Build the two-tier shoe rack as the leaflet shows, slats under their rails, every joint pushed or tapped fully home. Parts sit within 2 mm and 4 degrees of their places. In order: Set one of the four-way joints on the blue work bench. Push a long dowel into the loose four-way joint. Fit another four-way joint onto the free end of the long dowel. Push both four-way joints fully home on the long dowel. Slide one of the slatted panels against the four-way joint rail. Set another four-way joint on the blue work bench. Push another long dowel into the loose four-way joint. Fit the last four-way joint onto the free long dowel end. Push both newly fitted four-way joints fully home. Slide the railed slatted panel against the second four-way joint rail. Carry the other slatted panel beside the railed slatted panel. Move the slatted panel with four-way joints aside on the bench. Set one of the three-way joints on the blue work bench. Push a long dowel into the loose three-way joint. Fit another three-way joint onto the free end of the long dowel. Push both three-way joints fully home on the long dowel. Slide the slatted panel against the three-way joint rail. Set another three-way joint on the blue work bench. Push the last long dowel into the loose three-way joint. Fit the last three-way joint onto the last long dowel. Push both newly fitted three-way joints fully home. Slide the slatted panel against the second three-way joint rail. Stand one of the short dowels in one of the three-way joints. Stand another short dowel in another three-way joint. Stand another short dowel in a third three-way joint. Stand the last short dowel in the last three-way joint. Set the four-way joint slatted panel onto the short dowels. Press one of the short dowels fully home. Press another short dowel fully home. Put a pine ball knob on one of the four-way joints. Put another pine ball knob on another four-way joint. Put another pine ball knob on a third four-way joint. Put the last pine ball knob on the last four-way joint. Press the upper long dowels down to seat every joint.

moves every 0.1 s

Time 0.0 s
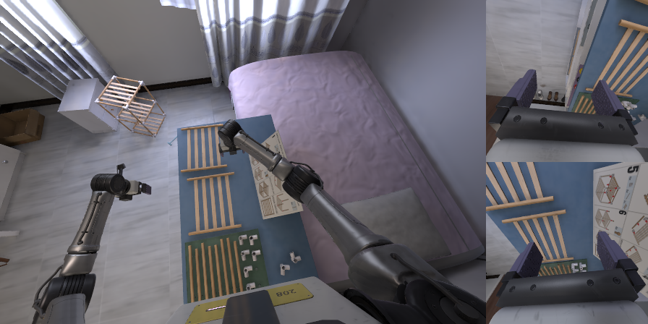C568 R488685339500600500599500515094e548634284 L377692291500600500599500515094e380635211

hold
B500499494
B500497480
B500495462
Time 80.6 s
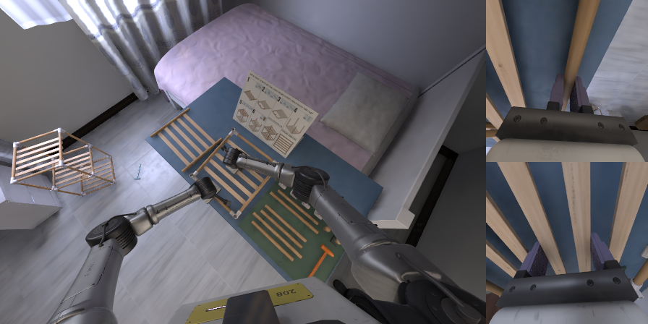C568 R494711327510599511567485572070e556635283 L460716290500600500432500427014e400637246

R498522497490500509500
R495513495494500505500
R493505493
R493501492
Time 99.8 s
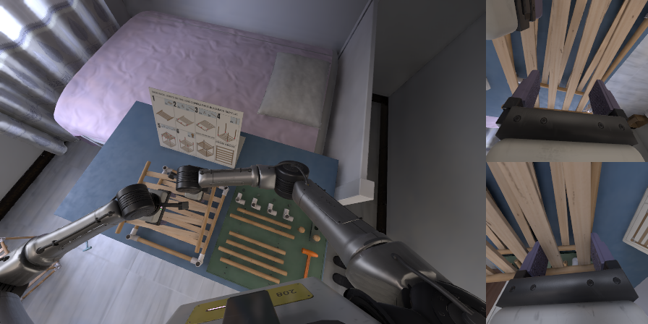C568 R457672288501600500522499597070e538628284 L428657270500600500478500403084e360604222

B520490513
hold
hold
hold
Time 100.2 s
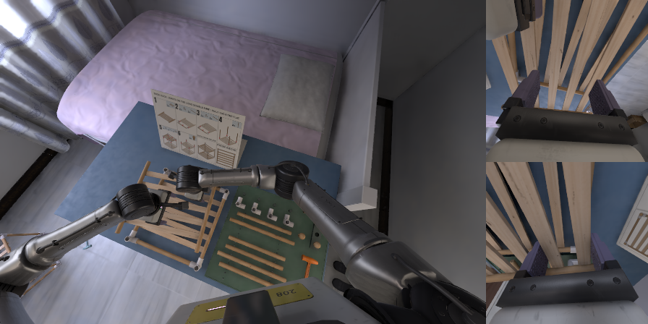C568 R457672288501600500522500597070e538628287 L428657269500600500478500403084e361604223

R501500500500500501500
hold
hold
hold
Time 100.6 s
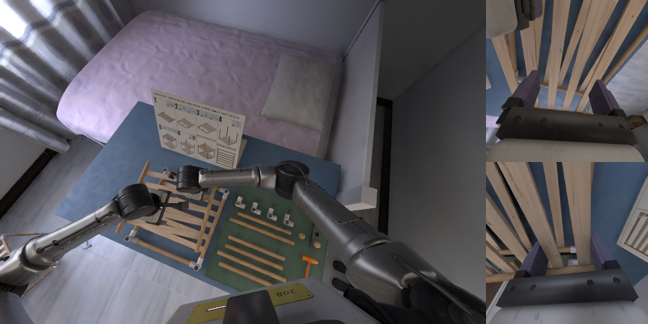C568 R457672288501600500522500597070e538628287 L428657269500600500478500403084e361604223

hold
hold
R522499499500497500500
R546498496500495500500
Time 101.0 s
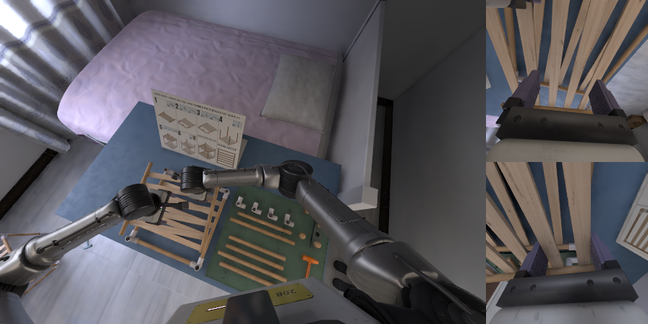C568 R463672287501600501520499598070e541628287 L427657269500600500478500403084e361604223

R562497496499494500500
R564496495499493500500
R562496495499493500500
R563496495499493500500
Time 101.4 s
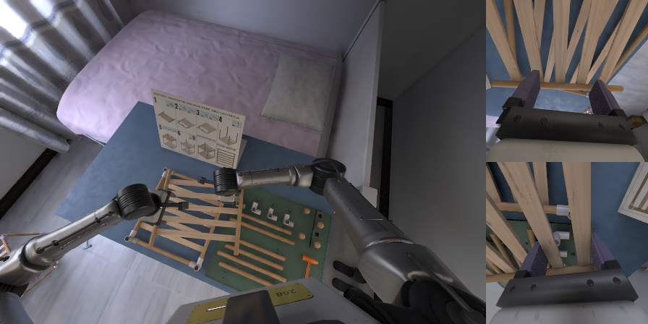C568 R489670285501600500509500600070e567629289 L428657269500600500478500403084e361604223

R564496495499493500500
R565496495500493500500 L503502500
R565496495500493500500e566481490 L513513500500504500500
R565496495499493500500e566477487 L525524500500507500500
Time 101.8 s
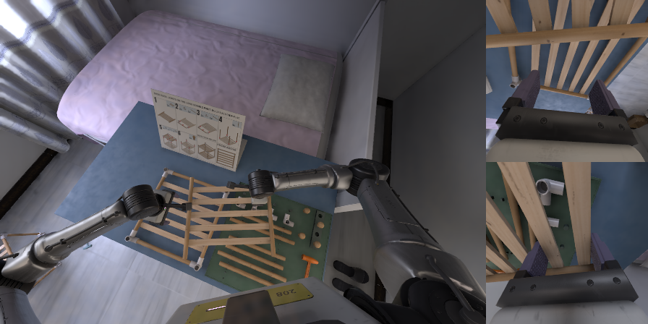C568 R516669282501600501498499600070e595624285 L431661269500600500474500403084e362606224

R565496496499494500500e565474482 L530529500500508500500
R563497496499494500500 L526529500500507500500
R558497495499494501500 L515528499500505500500
R549497495499495501500 L506524499500503500500
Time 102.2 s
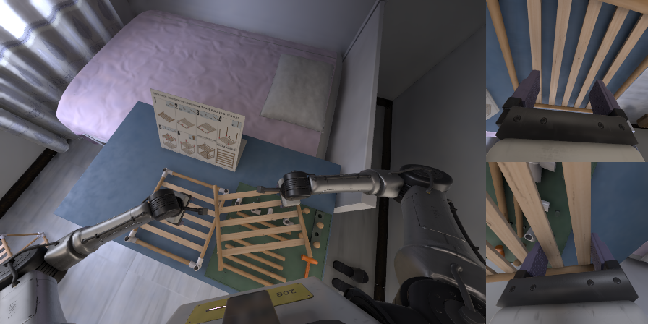C568 R542667279500600500489500599070e620612275 L440673269500600500466500406084e370616229

R530498497500497500500 L501514499
hold
L498500501
R498499501
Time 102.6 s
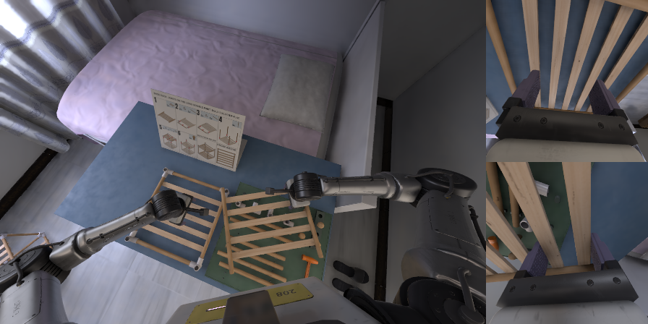C568 R547667279501600501487500599070e627608271 L440676269500600500465500406084e371618228

R501499500499500501500
hold
hold
hold
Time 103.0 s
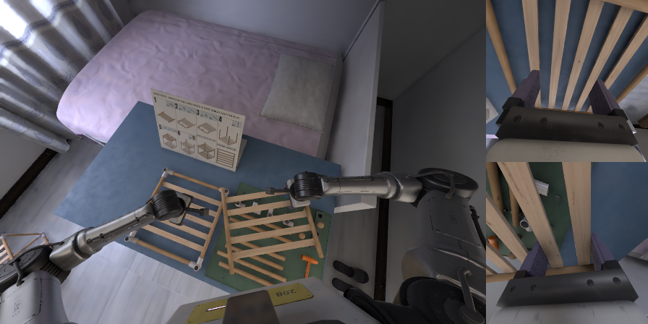C568 R547667279500600500487500599070e628608271 L441676269500600500465500406084e371618228

hold
L494510502
R499499500499500501500 L488521504
L486526504
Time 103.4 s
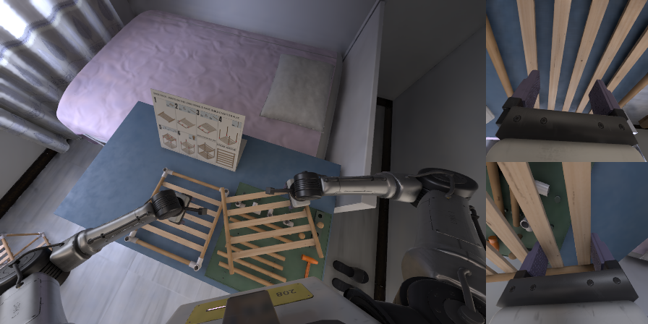C568 R547667279500600500487500599070e627608271 L437681270500600500465500406084e370618227

L487526504
L492526503
L497525501
L500520500
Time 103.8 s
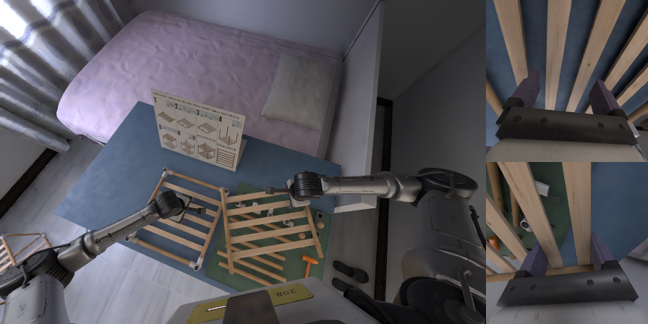C568 R547667279500600500487500599070e627608271 L435692271500600500465500406084e371620225

L501514500
R500500500 L500507500
L500502500501500500460
L500501500501500500460
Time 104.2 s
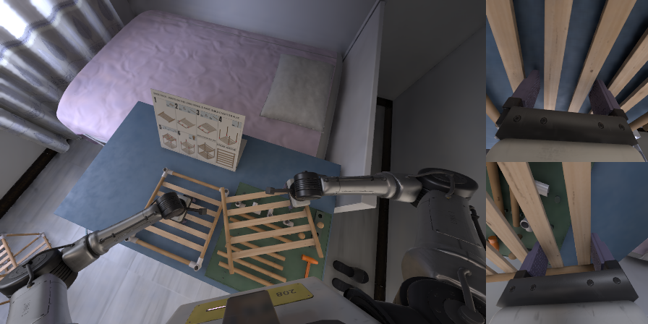C568 R547667279500600500487500599070e627608271 L435695271500600500465501406084e372622225

L500501500500500500460
hold
L500500500500500500460
L500500500500500500460
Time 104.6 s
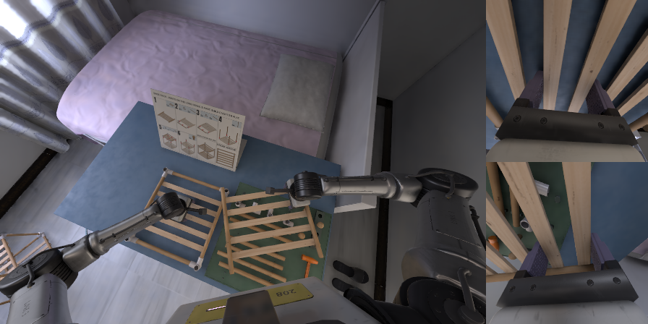C568 R547667279500600500487500599070e627608271 L435695271500600500465500406071e372622225

L500500500500500500490
L500500500500500500490
L500500500500500500490
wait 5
L500485500
L498470501
L487465505
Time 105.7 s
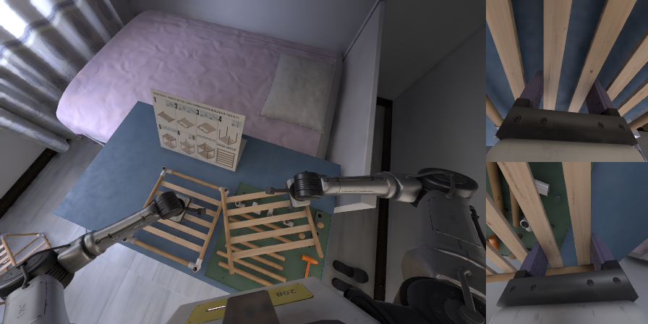C568 R547667279500600500487500599070e627608271 L434689271500600500465500406070e370620225

L475469509
L464480512
L458491515
L456498516
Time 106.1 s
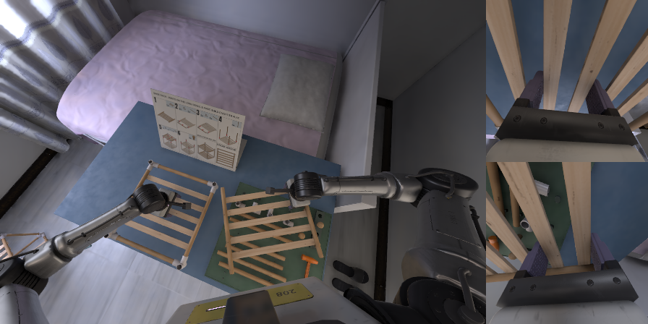C568 R547667279500600500487500599070e628608271 L421681276501600500465500406070e364610222

R496500500 L456499516
R478504499499504500500 L455500515
R457508497499507500500 L455500515
R442511496500509501500 L453499516
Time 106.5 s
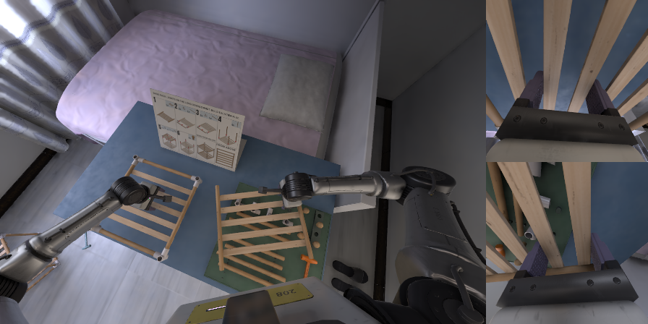C568 R539669279501600500493501600070e619614275 L402681283501600500465500406070e360604220

R437512496500509501500 L454499516
R438512496499509501500 L456500514500500501500
R438511495499509502500e439527510 L456501515
R438511495500510502500e439522507 L456500516
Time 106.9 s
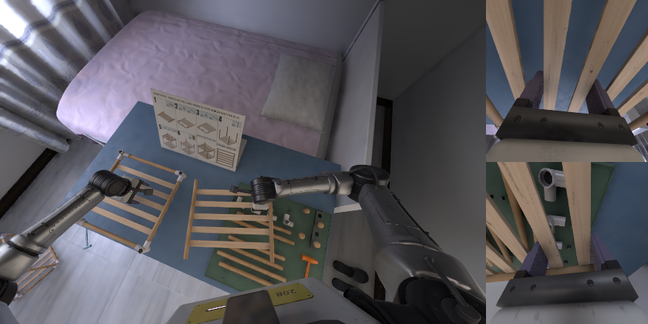C568 R512675277501600499507500600070e593628282 L383682290501600500464500407070e359601220

R438511496500510501500 L456500516
R438512496499509501500 L456500515
R438512496499509502500 L455500515
R439514496500510502500 L455501515
